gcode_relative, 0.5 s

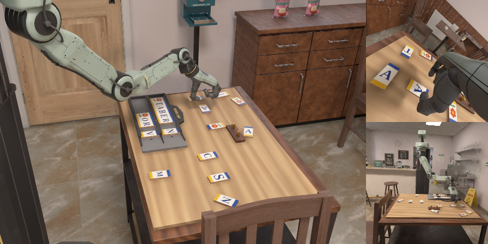R 603 515 69, 1 1 -100, 97 25 2, 32, tips 21 21 131, 21 92 133, 8 53 89, -14 48 80. Base. Camera 470 -1107 944, 2 85 -52, 100 -1 1

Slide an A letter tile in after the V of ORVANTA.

G91 G1 X0.2 Y0.2 Z-14.2 A-0.1 B0.1 C0.0 S32.2
